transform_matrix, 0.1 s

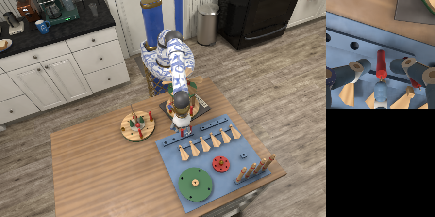R 635 -153 91, -1 0 -100, 21 98 0, 29, tips 0 -23 147, 19 11 147, -19 11 147. Base. Camera 1164 -388 1033, -59 17 -79, 37 92 -8
matrix: -0.977 0.215 -0.012 0.635 0.215 0.977 0.002 -0.153 0.013 -0.001 -1.000 0.091; gripper: 0.029; thumb: 0.000 -0.023 0.147; index: 0.019 0.011 0.147; middle: -0.019 0.011 0.147
base: 0.000 0.000 0.000

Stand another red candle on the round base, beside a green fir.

matrix: -0.977 0.215 -0.012 0.634 0.215 0.977 0.002 -0.154 0.012 0.000 -1.000 0.080; gripper: 0.018; thumb: 0.000 -0.017 0.147; index: 0.014 0.008 0.147; middle: -0.014 0.008 0.147
